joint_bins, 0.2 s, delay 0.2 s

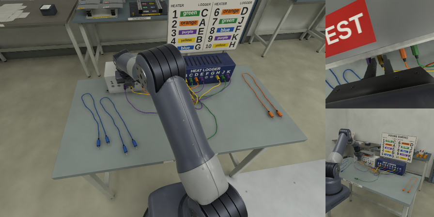R joints -22 53 58 -9 49 26, 678 228 65, 36 0 -93, 0 -100 1, 21. Torso joints 447. Base. Head -9 50. Camera 17 161 648, 63 -11 -77, -15 -99 1

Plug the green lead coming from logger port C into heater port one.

129 112 146 138 123 101 50 128 128 128 128 128 128
